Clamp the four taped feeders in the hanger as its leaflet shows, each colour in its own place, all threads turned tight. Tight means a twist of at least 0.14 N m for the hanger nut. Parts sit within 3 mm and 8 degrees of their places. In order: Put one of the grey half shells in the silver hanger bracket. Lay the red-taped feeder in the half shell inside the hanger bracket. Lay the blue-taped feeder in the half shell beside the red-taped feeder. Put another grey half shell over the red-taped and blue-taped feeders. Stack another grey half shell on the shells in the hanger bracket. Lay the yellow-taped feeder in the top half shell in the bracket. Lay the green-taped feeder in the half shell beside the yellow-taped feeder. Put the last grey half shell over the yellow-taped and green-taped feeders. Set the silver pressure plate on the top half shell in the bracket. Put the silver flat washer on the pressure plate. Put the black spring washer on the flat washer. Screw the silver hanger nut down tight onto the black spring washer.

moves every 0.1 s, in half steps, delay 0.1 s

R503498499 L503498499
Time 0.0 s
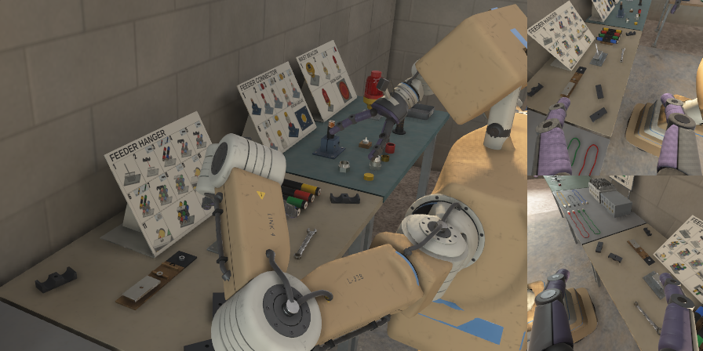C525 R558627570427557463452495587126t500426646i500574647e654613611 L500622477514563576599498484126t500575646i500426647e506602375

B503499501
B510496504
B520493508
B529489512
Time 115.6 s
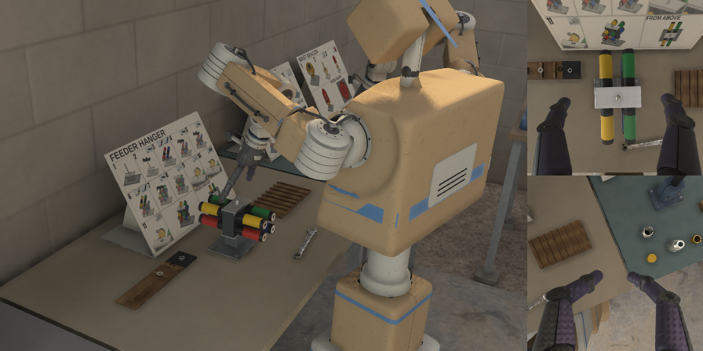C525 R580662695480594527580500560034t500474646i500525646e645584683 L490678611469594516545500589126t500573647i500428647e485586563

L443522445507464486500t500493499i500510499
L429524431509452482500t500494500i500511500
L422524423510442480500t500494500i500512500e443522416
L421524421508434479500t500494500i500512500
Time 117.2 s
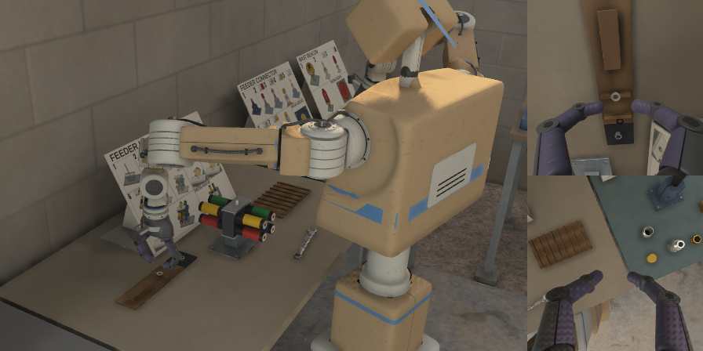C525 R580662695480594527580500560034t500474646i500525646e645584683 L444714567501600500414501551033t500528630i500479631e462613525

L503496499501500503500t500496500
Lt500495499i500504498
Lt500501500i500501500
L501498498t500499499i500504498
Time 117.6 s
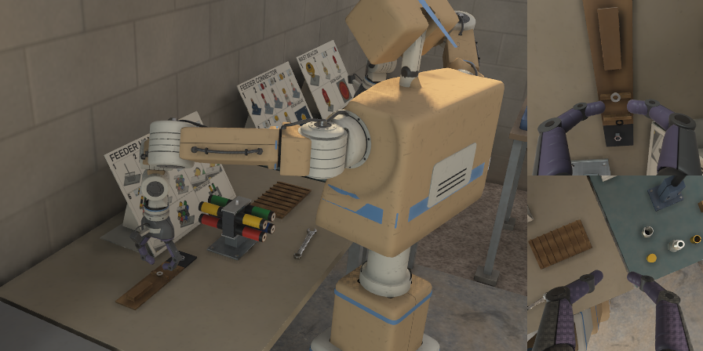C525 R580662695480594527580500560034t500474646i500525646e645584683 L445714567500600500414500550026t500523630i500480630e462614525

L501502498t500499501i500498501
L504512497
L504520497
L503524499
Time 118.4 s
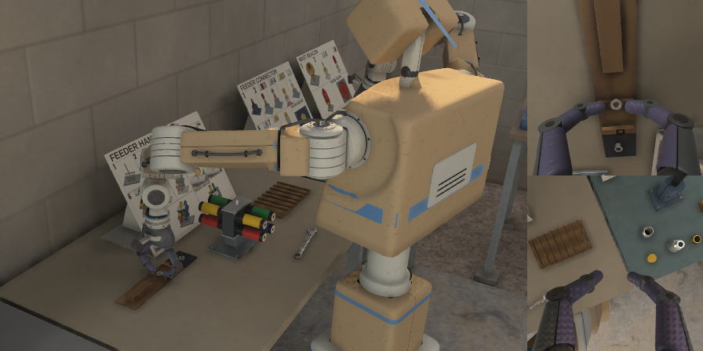C525 R580662695480594527580500560034t500474646i500525646e645584683 L445720567500600500414500551025t500521630i500480631e462617527

hold
Lt500501500
hold
Lt500495500i500505500
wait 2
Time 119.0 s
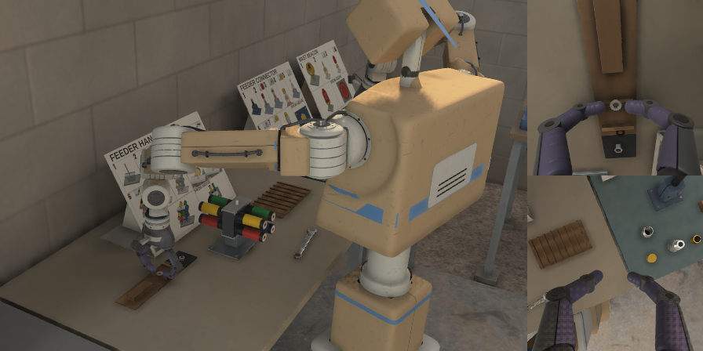C525 R580662695480594527580500560034t500474646i500525646e645584683 L445720567500600500414500551024t500520630i500480630e462617527

Lt500497500i500504500
Li500504501
Lt500498501i500504501
Lt500497501i500504501
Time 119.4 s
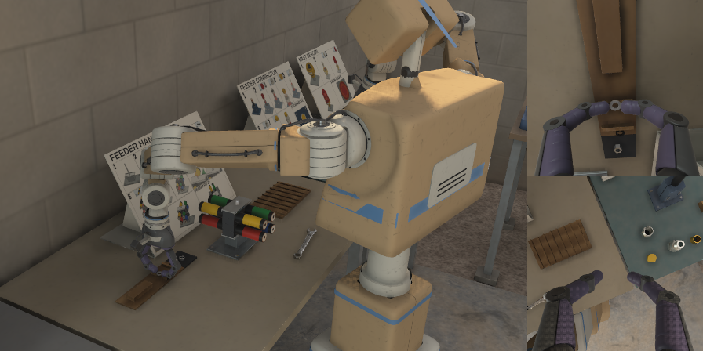C525 R580662695480594527580500560034t500474646i500525646e645584683 L444720567500600500414500551013t500515630i500485630e462617527

Lt500497500i500505500
Lt500500499i500502499
Lt500499498i500505497
L501496498t500498498
L501486498t500497498i500505497
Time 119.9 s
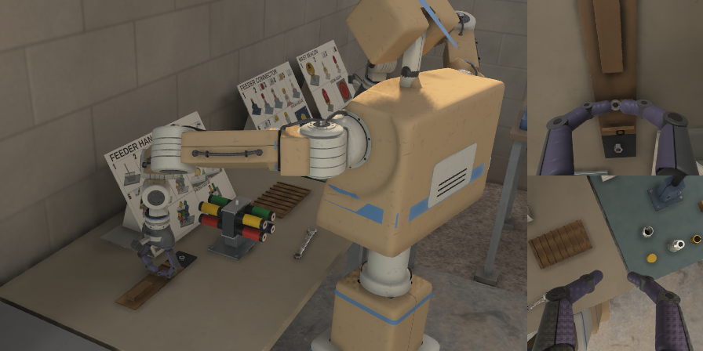C525 R580662695480594527580500560034t500474646i500525646e645584683 L445720567500600500414500551010t500514630i500488630e462617527

L503476499i500505498e499482502
L504470497
L509456504
L520440514
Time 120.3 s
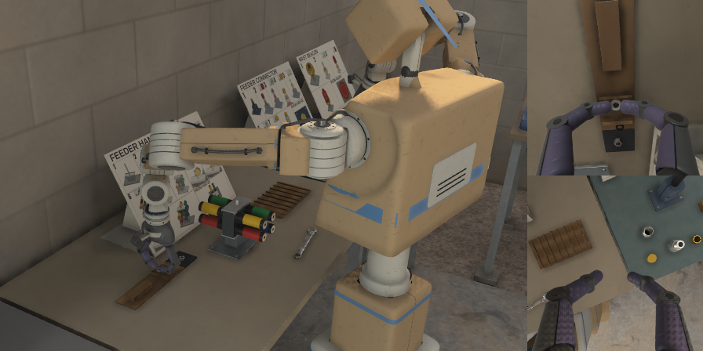C525 R580662695480594527580500560034t500474646i500525646e645584683 L445716567500600500414500551010t500514630i500488630e462614526

L533428528
L547426541
L556432550
L563436558
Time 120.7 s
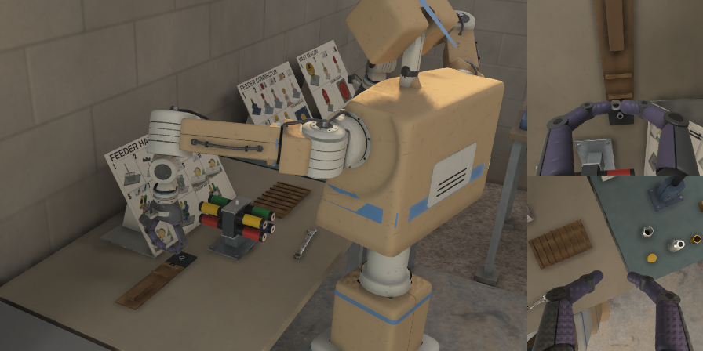C525 R580662695480594527580500560034t500474646i500525646e645584683 L451703573499600500414499550010t500514630i500488631e462607526

L566446560
L569452563e522464564
L569458563e528460570
L573462565e531468569
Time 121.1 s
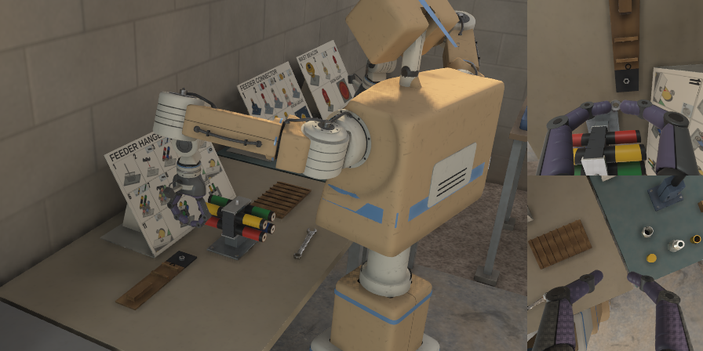C525 R580662695480594527580500560034t500474646i500525646e645584683 L464692586499600500414499550010t500514630i500488631e465601536

L574466568e534482571
L574472568e542478572
L571482564e548480573
L568492561e550490570
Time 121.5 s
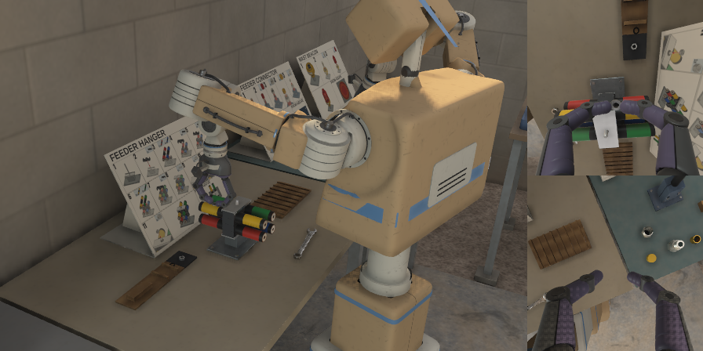C525 R580662695480594527580500560034t500474646i500525646e645584683 L479685600499600500414500550010t500514630i500488631e472595551

L556502550e542508559
L536516531
L518518513
L505510503
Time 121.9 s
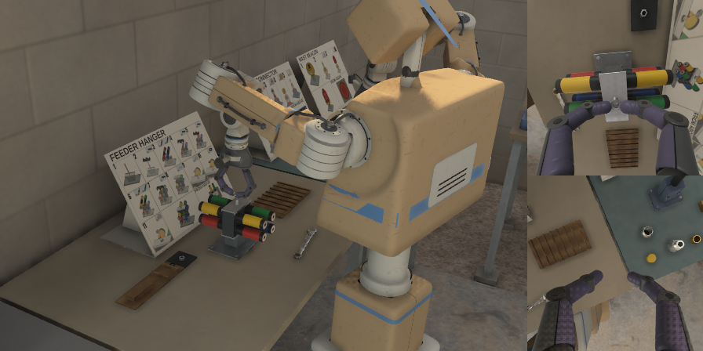C525 R580662695480594527580500560034t500474646i500525646e645584683 L490686611500600500414500551010t500514630i500488631e480595562

hold
L500498496
hold
hold
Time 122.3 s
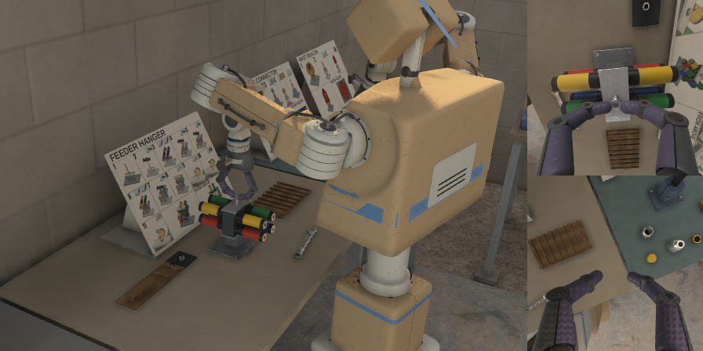C525 R580662695480594527580500560034t500474646i500525646e645584683 L491688612500600500414500551010t500514630i500488631e481596563

L500500496
L500504496
L500510496
L500512496
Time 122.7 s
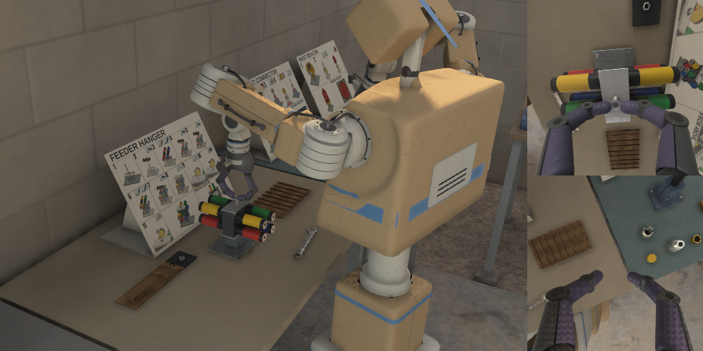C525 R580662695480594527580500560034t500474646i500525646e645584683 L491688612500600500414500551010t500514630i500488631e481596563

L502512496
L501510498
L501510498
L500506496
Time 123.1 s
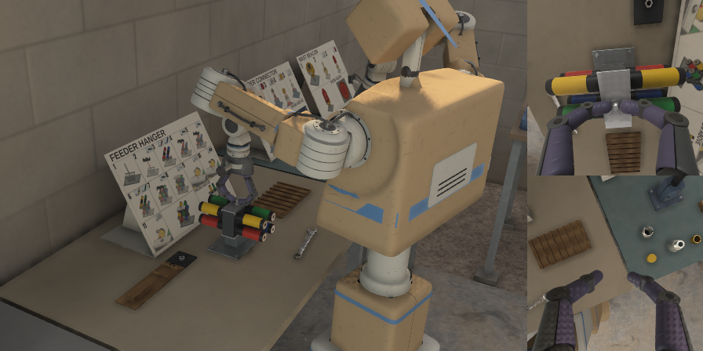C525 R580662695480594527580500560034t500474646i500525646e645584683 L491691612500600500414500551010t500514630i500488631e481598564

L500502496
hold
hold
Lt500498499
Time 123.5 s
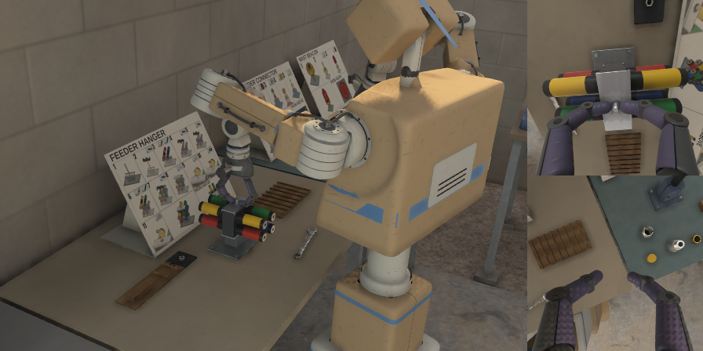C525 R580662695480594527580500560034t500474646i500525646e645584683 L491692612500600500414500551010t500514630i500488631e481599564

Lt500499500i500502499
Lt500501500i500499500
Lt500503500i500496500
Lt500506500i500494500
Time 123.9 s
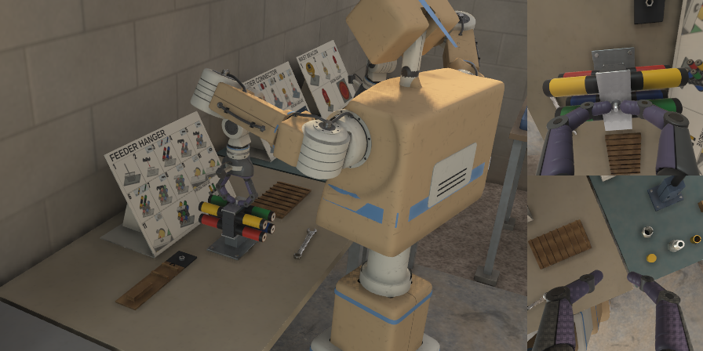C525 R580662695480594527580500560034t500474646i500525646e645584683 L491692612500600500414500551011t500515630i500488631e481599564

Li500492500
hold
hold
hold
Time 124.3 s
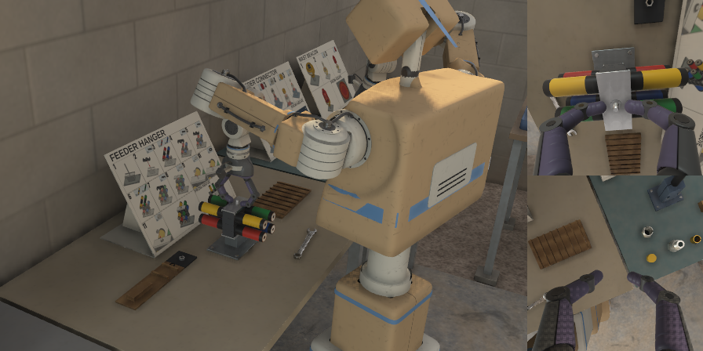C525 R580662695480594527580500560034t500474646i500525646e645584683 L491692612500600500414500551024t500520630i500480631e481599564

hold
L500494496
L500482496
L495468493
L476460477
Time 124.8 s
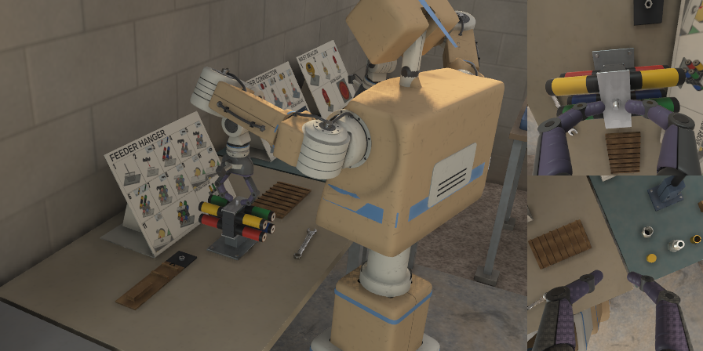C525 R580662695480594527580500560034t500474646i500525646e645584683 L491690611500600500414500551025t500521630i500479631e480598563

L453464459
L432484444
L422506437
L421524434
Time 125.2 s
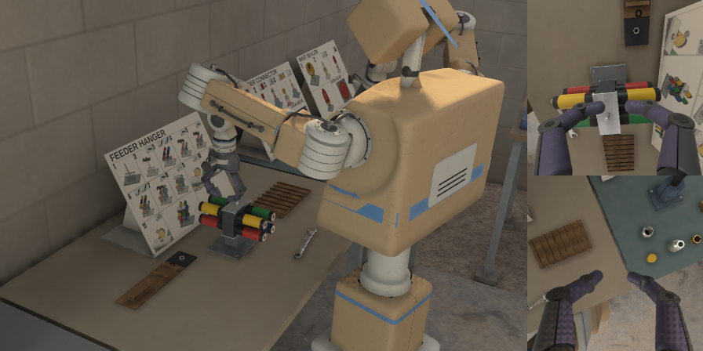C525 R580662695480594527580500560034t500474646i500525646e645584683 L480685603500600500414500551025t500521630i500479631e475594555

L425534436
L427542439e475522456
L428548442e480522463
L435556447
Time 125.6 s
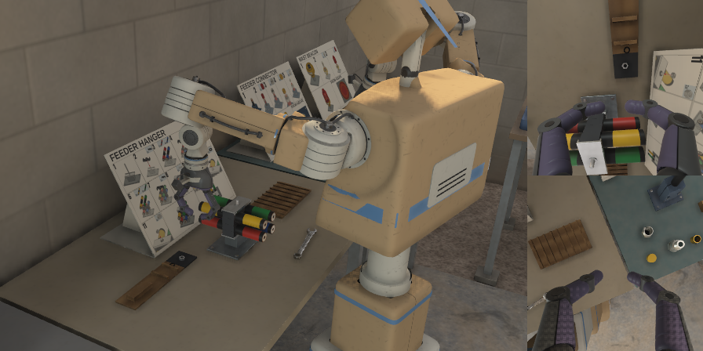C525 R580662695480594527580500560034t500474646i500525646e645584683 L464693591500600500414500551025t500521630i500479631e468597543

L442566451
L453574459
L467574472
L481560484
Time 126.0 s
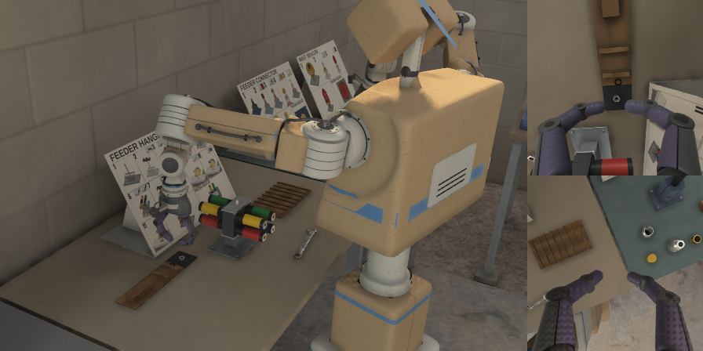C525 R580662695480594527580500560034t500474646i500525646e645584683 L453708582500600500414500551025t500521630i500479631e465605538

L493544492e503542504
L500522496e502528501
hold
hold
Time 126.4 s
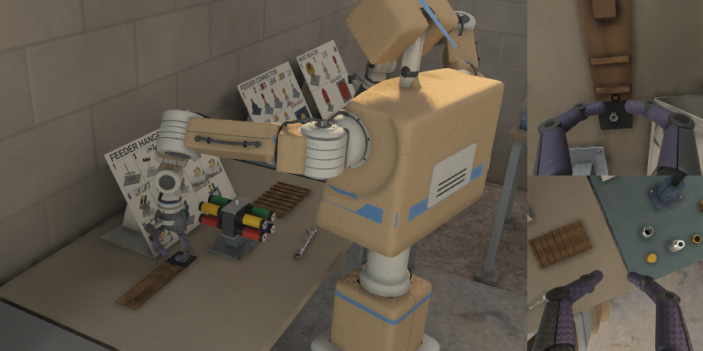C525 R580662695480594527580500560034t500474646i500525646e645584683 L451716580500600500414500551025t500521630i500479631e465613538

hold
hold
L501498498
L501506498
L503522499
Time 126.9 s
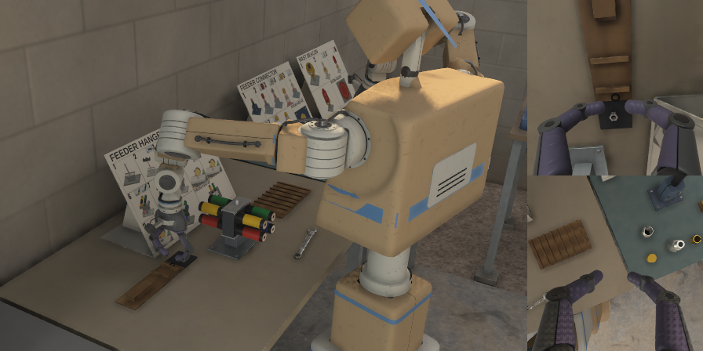C525 R580662695480594527580500560034t500474646i500525646e645584683 L451716581500600500414500551025t500521630i500479631e465613538

L503530499
L501524498
L502514496
hold
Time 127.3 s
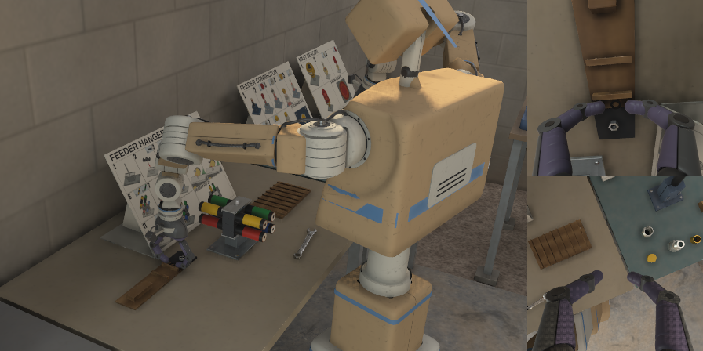C525 R580662695480594527580500560034t500474646i500525646e645584683 L451722581500600500414500551025t500521630i500479631e466617540

hold
hold
Lt500494500i500504500
hold
hold
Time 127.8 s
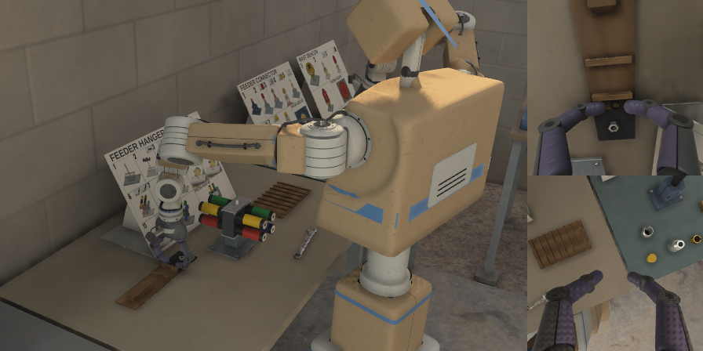C525 R580662695480594527580500560034t500474646i500525646e645584683 L451722581500600500414500551021t500518630i500481630e466618540

Li500504501
Lt500498501i500504501
Li500504501
L501500498t500497500i500505500
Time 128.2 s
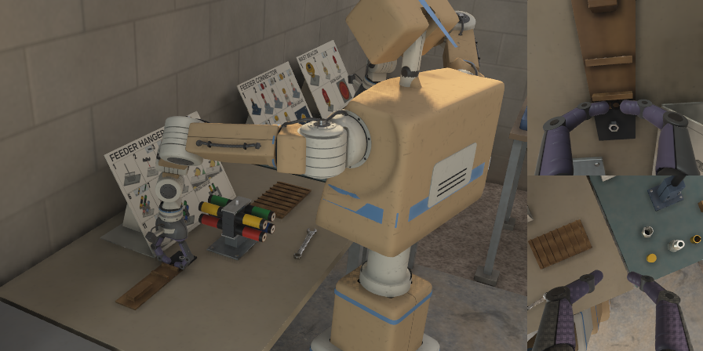C525 R580662695480594527580500560034t500474646i500525646e645584683 L451722581500600500414500551012t500514630i500485630e466618540

Lt500497500i500505500
Lt500497500i500505500
Lt500500499i500502499
Lt500498498i500505497
hold
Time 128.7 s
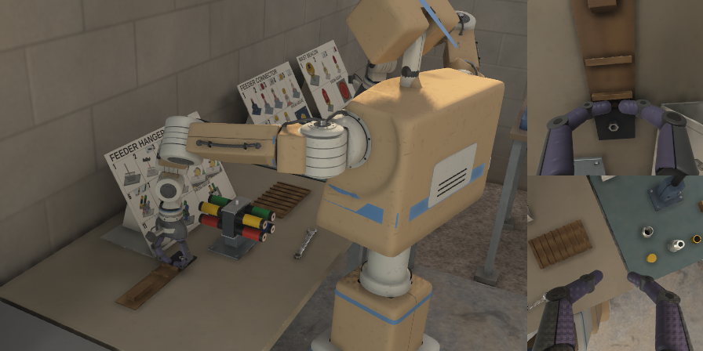C525 R580662695480594527580500560034t500474646i500525646e645584683 L451722581500600500414500551009t500513630i500488631e466617540

L501498498t500497499i500506498
L501490498
L502482496
L506472492
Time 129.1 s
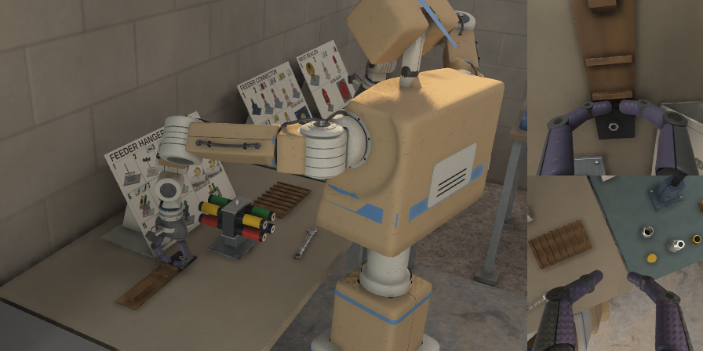C525 R580662695480594527580500560034t500474646i500525646e645584683 L451721581500600500414500551009t500514630i500488631e466617540

L512460488
L529444486
L546428487
L560420496
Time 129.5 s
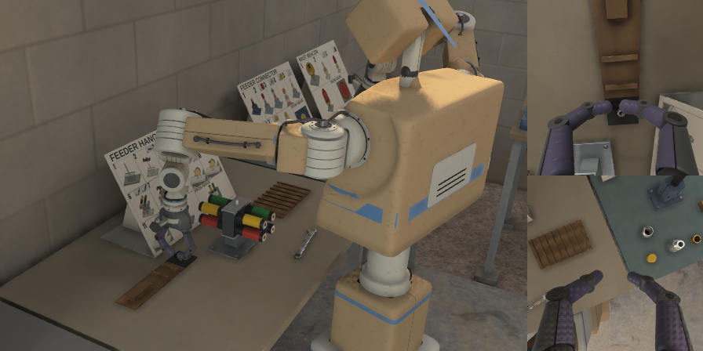C525 R580662695480594527580500560034t500474646i500525646e645584683 L455712579499600500414499551009t500514631i500488631e464612535

L571418511
L577424525
L580432537
L582440547e524464559
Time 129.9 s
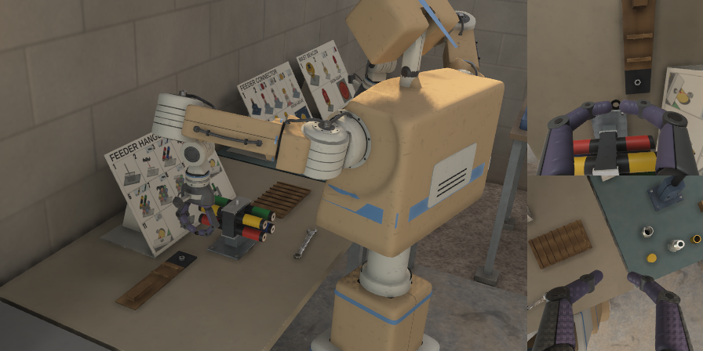C525 R580662695480594527580500560034t500474646i500525646e645584683 L469696582499600501414499551009t500514631i500488631e464602533

L580448555
L576454567e541462579
L570464575e549466582
L555480583e554484585
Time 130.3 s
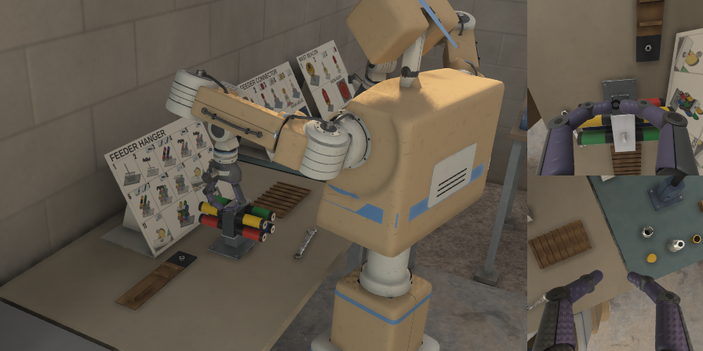C525 R580662695480594527580500560034t500474646i500525646e645584683 L485686595499600500414499551009t500514631i500488631e470595546

L536498580e553504578
L515510563e540516558
L497516537
L492512516
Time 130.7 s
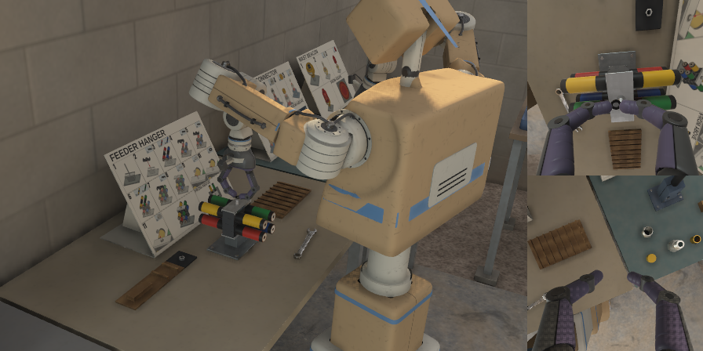C525 R580662695480594527580500560034t500474646i500525646e645584683 L492686610500600499414500550009t500514631i500488631e480593562

hold
hold
hold
L502498496
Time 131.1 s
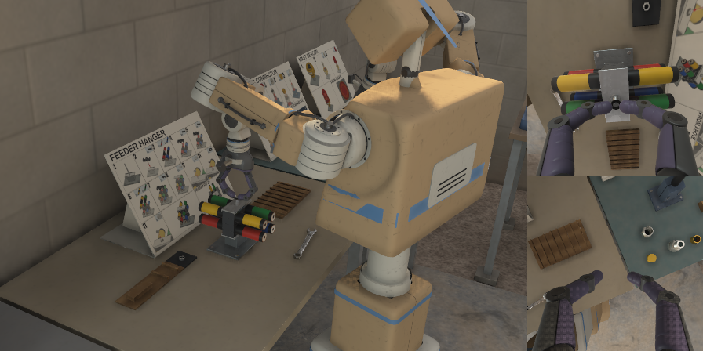C525 R580662695480594527580500560034t500474646i500525646e645584683 L491688612500600500414500551009t500514631i500489631e481595563

hold
L502504496
L500510496
L500512496
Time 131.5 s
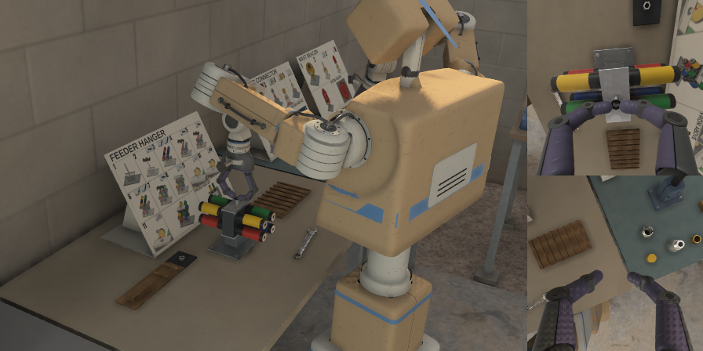C525 R580662695480594527580500560034t500474646i500525646e645584683 L491689612500600500414500551009t500514631i500489631e481595563

L500510496t500496497i500504497
L502510496
L502508496
hold
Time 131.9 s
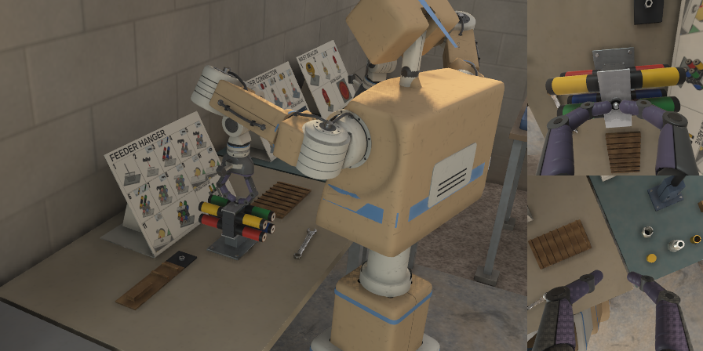C525 R580662695480594527580500560034t500474646i500525646e645584683 L491691612500600500414500551009t500514630i500488630e481597564

hold
hold
Lt500498499i500502499
Lt500499500i500500501
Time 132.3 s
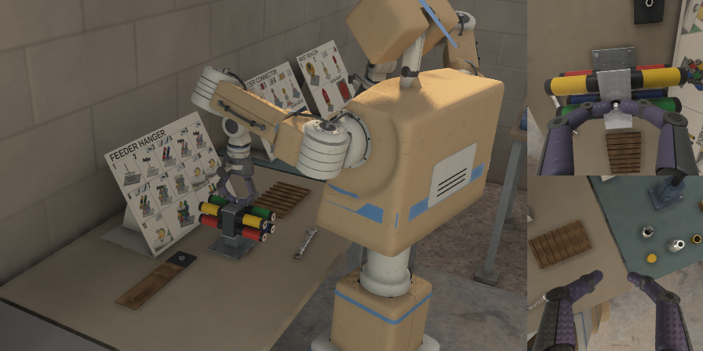C525 R580662695480594527580500560034t500474646i500525646e645584683 L491692612500600500414500551009t500514630i500488630e481598564

Lt500502500i500498500
Lt500505500i500495500
Lt500509501i500492500
L499498497t500506500
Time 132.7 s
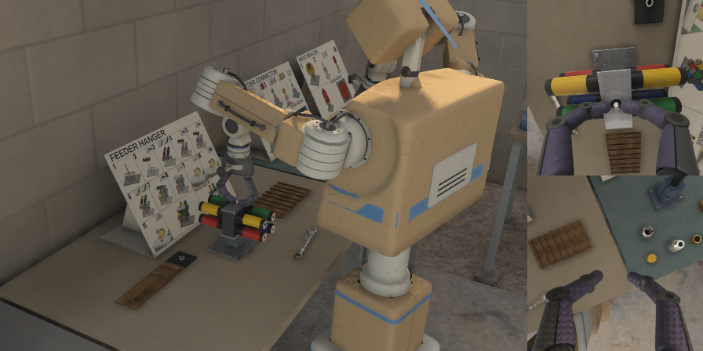C525 R580662695480594527580500560034t500474646i500525646e645584683 L491692612500600500414500551015t500517630i500486630e481598564

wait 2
Li500499500
hold
L500488496
L500470496
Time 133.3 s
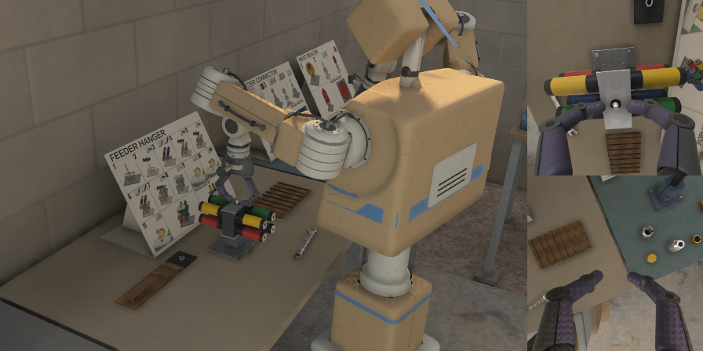C525 R580662695480594527580500560034t500474646i500525646e645584683 L491692612500600500414500551025t500521630i500480631e481598564

L485456486500484500500
L459454466500456500500
L438464454501428498500
L432488448501408498500e469490454
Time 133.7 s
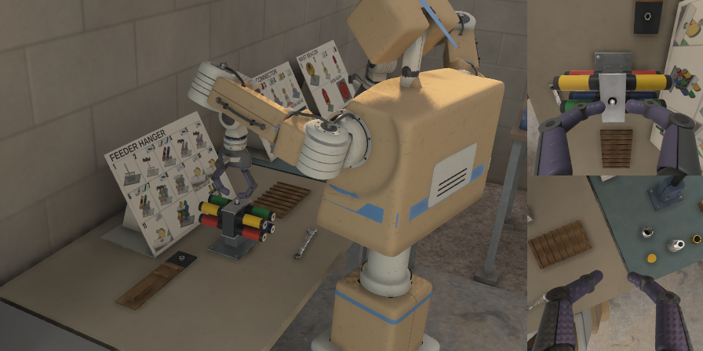C525 R580662695480594527580500560034t500474646i500525646e645584683 L487684609499600500407499538025t500521630i500480631e478594559

L433506451500394500500
L441516457500394500500
L446524460500392500500
L448532461498390499500e483524476
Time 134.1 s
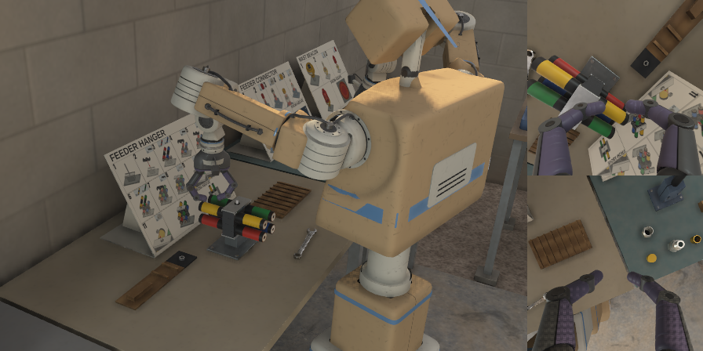C525 R580662695480594527580500560034t500474646i500525646e645584683 L474685600500600501405500469025t500521630i500480631e471595549

L453538463500390500500e485524477
L456542467500392500500e486534479
L461550470500392500500e489550486
L464560473500390500500e487556489
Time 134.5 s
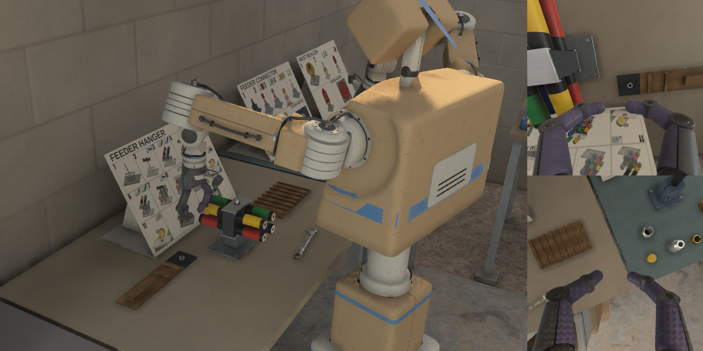C525 R580662695480594527580500560034t500474646i500525646e645584683 L463693593500600500455500411025t500521630i500480631e467601543

L471568477502392501500e493558492
L478578482502398501500
L487572487499418502500
L494560490499448502500
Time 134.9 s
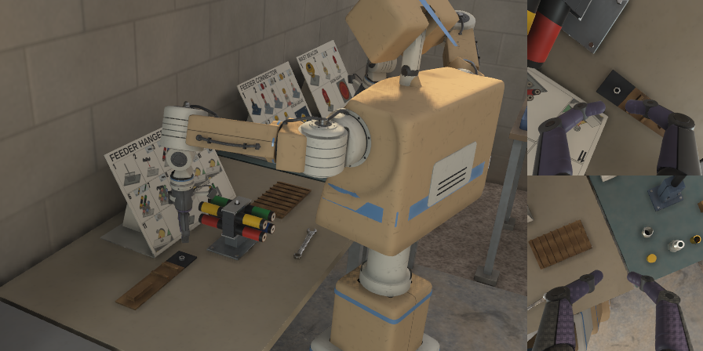C525 R580662695479594527580500560034t500474646i500525646e645583684 L457707589500600500530500405025t500521630i500480631e466613541

L499536497502476501500
L501514498502492501500
hold
hold
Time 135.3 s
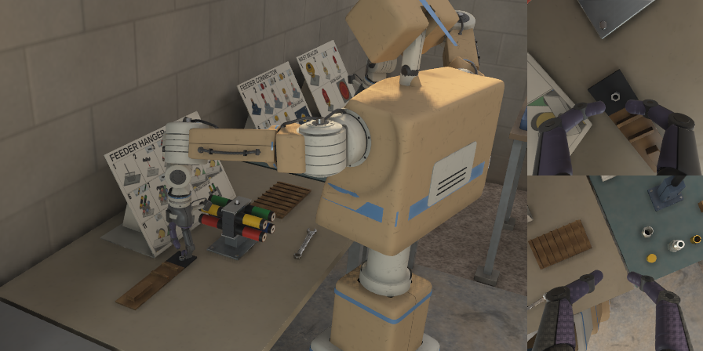C525 R580662695480594527580500560034t500474646i500525646e645584684 L456716588500600500553500415025t500521630i500480631e467620542

L502498496
hold
L504498497
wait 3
L503508499
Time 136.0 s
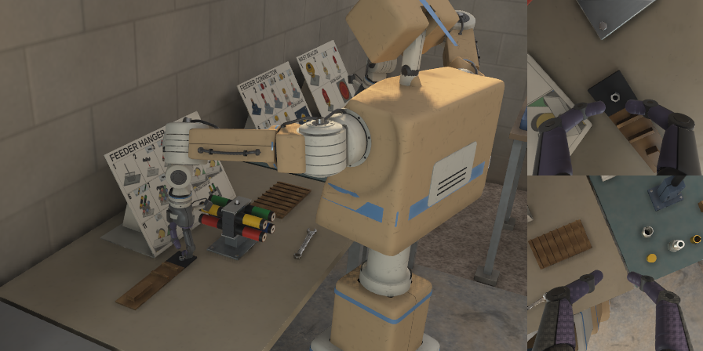C525 R580662695480594527580500560034t500474646i500525646e645584684 L456716588500600500552500415025t500521630i500480631e467620542

L503518499
L501522498
L499520497
L502518496
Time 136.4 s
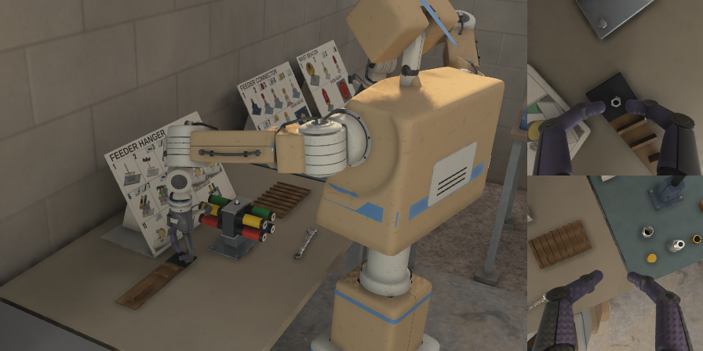C525 R580662695480594527580500560034t500474646i500525646e645584684 L456720588500600500552500415025t500521630i500480631e468622543

L502510496
hold
hold
Lt500495500i500505500
hold
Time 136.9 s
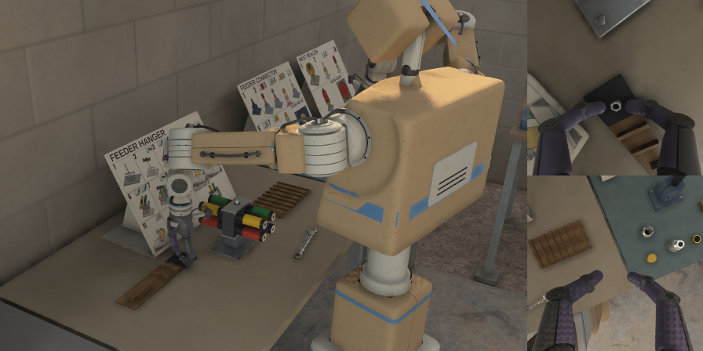C525 R580662695480594527580500560034t500474646i500525646e645584684 L456722588500600500552500415025t500521630i500480630e468624543

hold
L502500496t500497500i500505500
Li500505500
Lt500497500
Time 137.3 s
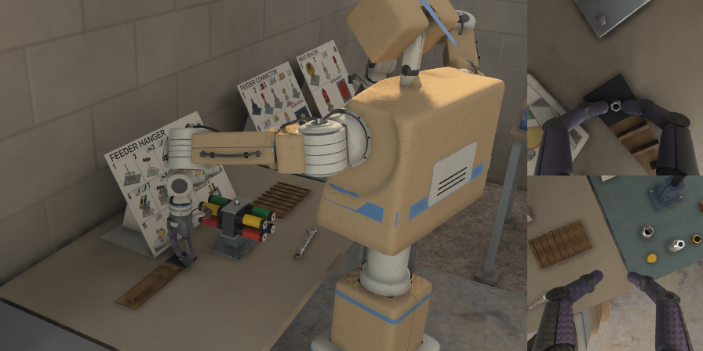C525 R580662695480594527580500560034t500474646i500525646e645584684 L456722588500600500552500415016t500517630i500484630e468624543

Lt500497500i500505500
Lt500496500i500504500
Lt500501500i500501500
Lt500499499i500503498
Li500504497
L502500496t500497499i500505498
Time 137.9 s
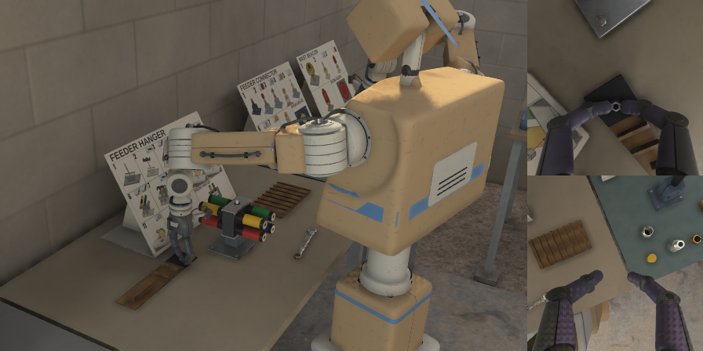C525 R580662695480594527580500560034t500474646i500525646e645584684 L456722588500600500552500415010t500515629i500488630e468624544

L502494496
L502486496
L502474496
L503462499
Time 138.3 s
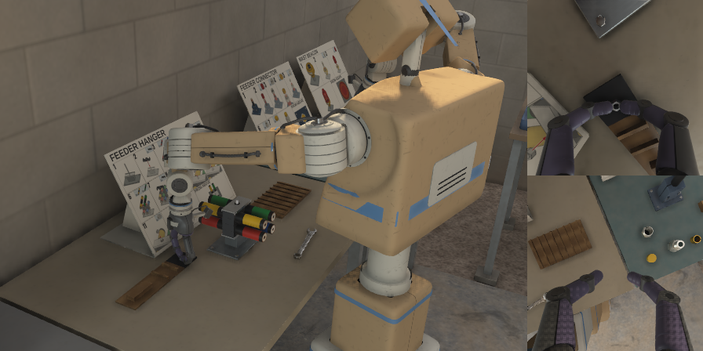C525 R580662695480594527580500560034t500474646i500525646e645584684 L456721588500600500552500415008t500514629i500489630e468623543

L507444504500498500500
L514424507500496500500
L527410513500496500500e496438509
L541404525500494500500e503422521
